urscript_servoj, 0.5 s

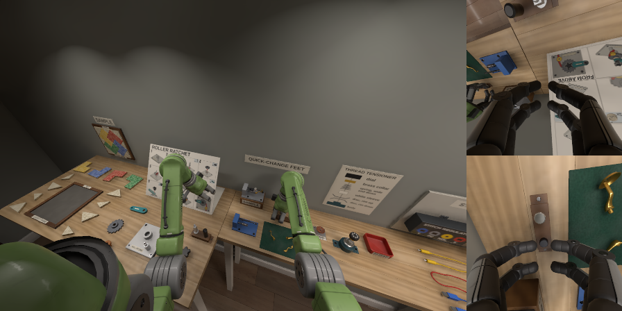R joints -15 37 14 53 50 -127 -114, 624 -30 16, 1 8 -100, -100 8 0, 18, tips 18 -17 131, 18 17 131, -18 17 130, -18 -17 130. L joints 23 -11 66 76 82 -148 -57, 529 296 157, 38 -21 -90, 29 95 -10, 10, tips 18 13 147, 18 -13 147, -18 -13 146, -18 13 147. Torso joints 758. Base. Camera 117 30 721, 77 26 -59, 32 -95 0
servoj([-0.2634, 0.6398, 0.2452, 0.9265, 0.8724, -2.2242, -1.9935]) # right
rq_move(218) # right
set_thumb([0.018, -0.017, 0.131]) # right
set_index([0.018, 0.017, 0.131]) # right
set_middle([-0.018, 0.017, 0.130]) # right
set_ring([-0.018, -0.017, 0.130]) # right
servoj([0.4081, -0.1902, 1.1512, 1.3220, 1.4376, -2.5831, -0.9981]) # left
rq_move(234) # left
set_thumb([0.018, 0.013, 0.147]) # left
set_index([0.018, -0.013, 0.147]) # left
set_middle([-0.018, -0.013, 0.146]) # left
set_ring([-0.018, 0.013, 0.147]) # left
set_torso([0.758])
set_base([0.000, 0.000, 0.0000])

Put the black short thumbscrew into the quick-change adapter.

servoj([-0.2625, 0.6452, 0.2404, 0.9214, 0.8691, -2.2184, -1.9978]) # right
rq_move(242) # right
set_thumb([0.018, -0.010, 0.131]) # right
set_index([0.018, 0.012, 0.131]) # right
set_middle([-0.018, 0.012, 0.130]) # right
set_ring([-0.018, -0.012, 0.130]) # right
set_ring([-0.018, 0.013, 0.146]) # left
set_base([0.000, 0.000, 0.0002])
